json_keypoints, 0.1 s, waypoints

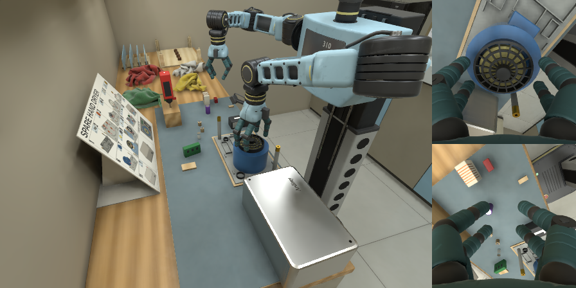R 375 -306 1042, -1 0 -100, -86 51 1, 34, tips 19 -25 130, 19 25 131, -19 25 131, -19 -25 131. L 388 106 986, 0 0 -100, -87 -49 0, 86, tips 19 51 131, 19 -51 131, -19 -51 131, -19 51 132. Base. Camera 655 659 1440, -20 -76 -62, -96 28 -3
{"right": {"points": [375.5, -306.6, 1162.0, 398.2, -320.3, 1041.9, 351.4, -292.7, 1042.2], "thumb": [18.6, -25.3, 130.5], "index": [18.6, 25.2, 130.8], "middle": [-18.6, 24.8, 130.6], "ring": [-18.6, -24.6, 130.8]}, "left": {"points": [388.3, 106.1, 1106.3, 342.5, 79.6, 986.3, 434.4, 131.5, 986.2], "thumb": [19.0, 51.1, 131.2], "index": [18.6, -50.6, 131.4], "middle": [-18.6, -50.5, 131.5], "ring": [-18.6, 51.0, 131.5]}, "base": [0.0, 0.0, 0.000]}

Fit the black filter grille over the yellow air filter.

{"right": {"points": [375.3, -308.0, 1162.1, 398.5, -320.2, 1041.9, 351.9, -292.6, 1042.3], "thumb": [18.6, -25.2, 130.5], "index": [18.6, 25.0, 130.8], "middle": [-18.6, 23.9, 130.4], "ring": [-18.6, -24.3, 130.5]}, "left": {"points": [389.1, 105.6, 1111.3, 343.3, 80.0, 991.1, 435.5, 131.9, 991.4], "thumb": [19.0, 52.0, 131.1], "index": [18.6, -51.4, 131.3], "middle": [-18.6, -51.8, 131.3], "ring": [-18.6, 52.3, 131.4]}, "base": [0.3, -0.8, -0.001]}
